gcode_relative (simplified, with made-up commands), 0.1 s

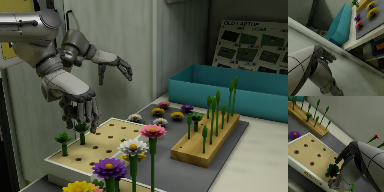R 467 -327 119, 1 1 -100, 97 -24 0, 32, tips 13 17 134, 16 84 136, 7 47 80, -11 44 71. L 396 206 72, 11 37 -92, -95 -24 -21, 104, tips 9 10 133, 25 -112 135, 6 -113 135, -11 -113 131. Base. Camera 769 -1013 459, -19 92 -34, 98 20 -1

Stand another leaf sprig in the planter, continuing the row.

T1 G91 G1 X-0.1 Y0.2 Z3.9 A0.0 B0.0 C0.0 S32.3
